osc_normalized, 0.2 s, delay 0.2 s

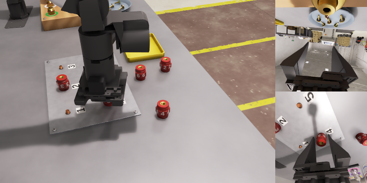R 377 -261 25, 0 1 -100, 98 -18 0, 43. L 358 296 106, 89 -6 -46, 10 99 7, 75. Camera 395 -759 435, 8 78 -63, 99 -12 -2

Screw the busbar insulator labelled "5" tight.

[0.004, -0.015, -0.005, 0.002, -0.005, 0.697, -0.15, 0.000, 0.000, 0.000, 0.000, 0.000, 0.000, -1.00]
